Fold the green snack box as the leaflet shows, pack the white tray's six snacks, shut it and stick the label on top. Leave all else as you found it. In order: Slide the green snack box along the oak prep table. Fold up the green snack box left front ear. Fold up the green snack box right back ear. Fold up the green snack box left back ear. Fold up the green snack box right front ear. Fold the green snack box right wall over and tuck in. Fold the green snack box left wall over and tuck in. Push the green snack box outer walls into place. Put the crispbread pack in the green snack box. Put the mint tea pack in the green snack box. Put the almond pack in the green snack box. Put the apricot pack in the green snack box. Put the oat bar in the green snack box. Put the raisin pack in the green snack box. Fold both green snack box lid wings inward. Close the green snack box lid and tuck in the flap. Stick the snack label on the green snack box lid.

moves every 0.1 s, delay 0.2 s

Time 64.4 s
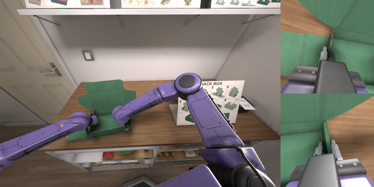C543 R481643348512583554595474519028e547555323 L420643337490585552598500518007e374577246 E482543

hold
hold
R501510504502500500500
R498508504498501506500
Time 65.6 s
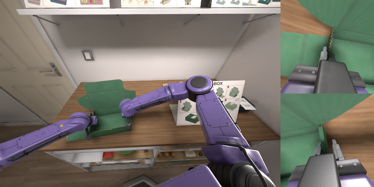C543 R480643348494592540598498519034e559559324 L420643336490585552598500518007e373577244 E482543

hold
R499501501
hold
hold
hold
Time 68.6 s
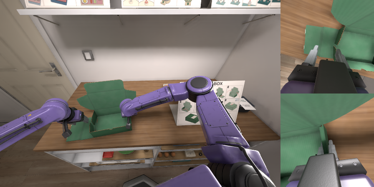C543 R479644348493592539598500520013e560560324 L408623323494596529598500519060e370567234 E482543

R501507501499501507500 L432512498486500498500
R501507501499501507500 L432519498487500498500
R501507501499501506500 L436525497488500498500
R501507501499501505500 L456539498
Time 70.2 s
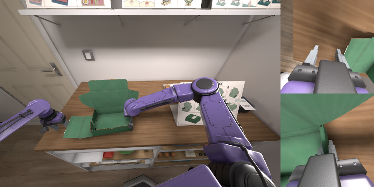C543 R480644349484591538598509519013e566561324 L375641322500600500598500520059e372573240 E482543

L534515508e504506511
L535522507
R500507501500500501500 L533523507500500499500
R500507501500500498500 L525513506501500494500
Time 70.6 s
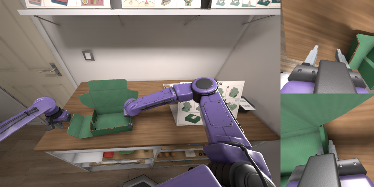C543 R480644349484591538598509519013e566561324 L384640324500600500598500519059e373572242 E482543

R499508501501500495500 L516502504502500487500
R498508501501501493500 L513491504503500482500
R498508500501501493500 L515485504505500479500
R498507500501501495500 L518481507508499482500
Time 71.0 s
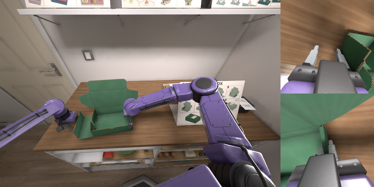C543 R480644349487592538598506519013e565560324 L391645325505600501598495519058e374574244 E482543

L522478511512498486500e494504483
Re495504501 L526472515516496490500
L528469517519495494500
R499507501500500499500 L529468518521494496500
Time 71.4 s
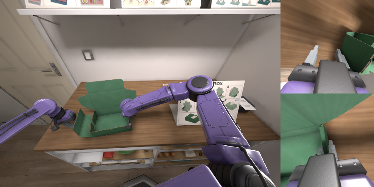C543 R480644349493592539598500519013e560559324 L397638327526596512594472518059e371575238 E482543

L531469519521493497500
L535479518519493498500
L538491516515494499500
L536503513
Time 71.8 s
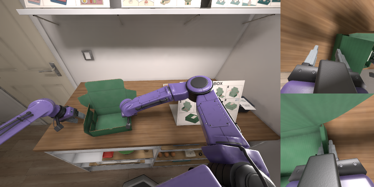C543 R480644348493592539598499518013e560559324 L405629332528591532592465518059e369574233 E482543

L534510510
L533513508501500500500
L532515507500501502500
L524517506498501508500e509502523
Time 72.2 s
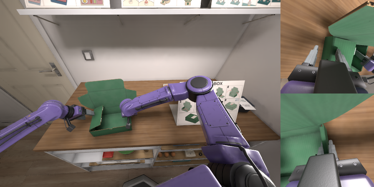C543 R480644349493592540598499518013e560559324 L417627336526585545591462518059e370574235 E482543

L513519504497500515500e511500526
L503521502495500521500e512499527
L496523500495500524492e512496526
L489525499495500524500
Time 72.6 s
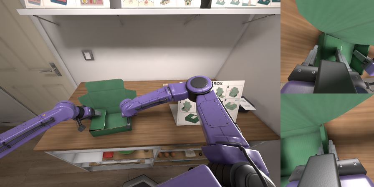C543 R480644349493592540598499518013e559559324 L426632338519588544594471518060e373574244 E482543

L485525499496500523490
L485519498500500522500
L489512497503500521495
L490506497505501522500
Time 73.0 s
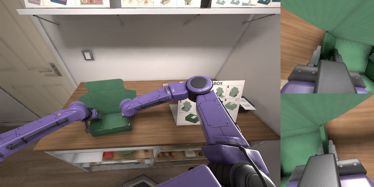C543 R479644348493592540598499518013e559559324 L423638337498592539598494519042e376573249 E482543

L490504497506501521500
L492502499505501516500
hold
hold
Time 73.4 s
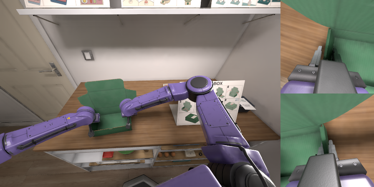C543 R479644348493592540598499518013e559559324 L420641336474586544596519518037e378571254 E482543

hold
hold
hold
hold
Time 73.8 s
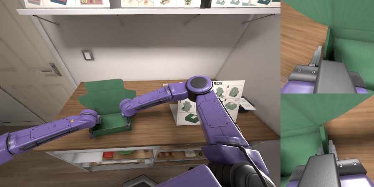C543 R479644348493592540598499518013e559559324 L419641336470584546595524518037e379571254 E482543

hold
L497507501499500501500e500506501
L496511500500500502500
L496515500
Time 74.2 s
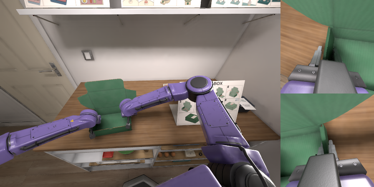C543 R479644348493592540598499518013e559559324 L419641336470584546595524518037e379571254 E482543

L497516500
L497516500
L497514500
L496507500501500501500
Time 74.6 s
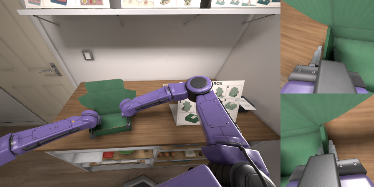C543 R479644349493592539598499518013e559560324 L419643336469583546595526518037e379573255 E482543

L496502500501500502497
L495500501
L496501501502500502497
hold
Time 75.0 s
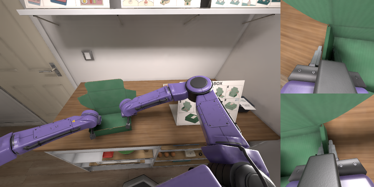C543 R479644348493592540598499518013e559559324 L419643335468583545595527518034e379572255 E482543

L497502501502501500497
hold
hold
L497506501501500500497
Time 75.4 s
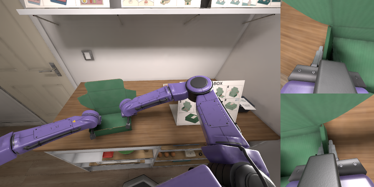C543 R479644348493592540598499518013e559559324 L419642336467583545594528518030e379572255 E482543

L497509501
L497511501
L497514501
L497515501
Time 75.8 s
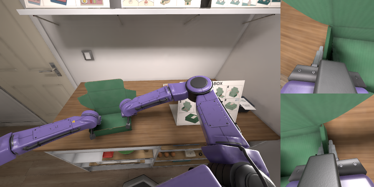C543 R479644349493592540598499518013e559559324 L419642336468583546595527518029e379572255 E482543

L497516500
hold
hold
hold
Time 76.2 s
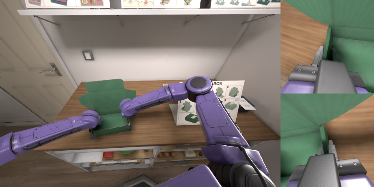C543 R479644349493592540598499518013e559560325 L419643336468583546595527518029e379572255 E482543

L497514501501501501508
hold
hold
hold
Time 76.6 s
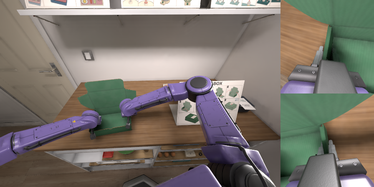C543 R479644349493592540598499518013e559560324 L419643336467583546594527519034e379572256 E482543

L498511502501500499500
L500510503500499492500
L503508504498498485497e493506490
L503504505496498479496e490506485
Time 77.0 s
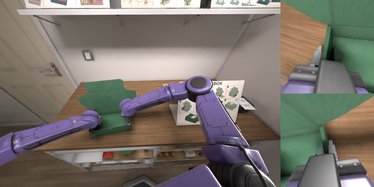C543 R479644349493592540598499518013e559560324 L419644336467583545594528518037e379572256 E482543

L502500506496499477500
L500499506497499482500
L501498504499500489500
hold
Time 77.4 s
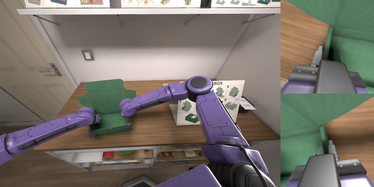C543 R479644349493592540598499518013e559559324 L420644336482590540598511519033e377573252 E482543

hold
hold
hold
L499502501500500500467
